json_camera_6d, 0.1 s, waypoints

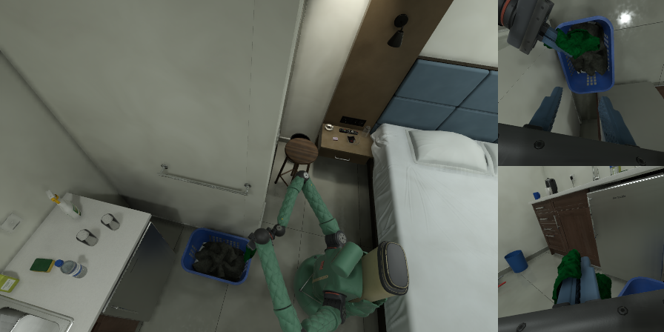R 30 536 1575, -86 44 -26, -51 -71 49, 2. L 16 464 1425, -24 43 87, -60 63 -49, 50. Camera 2362, 4 -59 -81
{"right": {"position": [0.030, 0.536, 1.575], "rotation": [-0.029, -0.559, -0.829, -0.508, -0.706, 0.494], "gripper": 0.002}, "left": {"position": [0.016, 0.464, 1.425], "rotation": [0.762, 0.639, -0.107, -0.601, 0.635, -0.486], "gripper": 0.050}}

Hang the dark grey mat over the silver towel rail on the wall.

{"right": {"position": [0.050, 0.508, 1.571], "rotation": [-0.043, -0.553, -0.832, -0.502, -0.708, 0.497], "gripper": 0.000}, "left": {"position": [0.005, 0.470, 1.433], "rotation": [0.765, 0.635, -0.105, -0.597, 0.639, -0.486], "gripper": 0.082}}
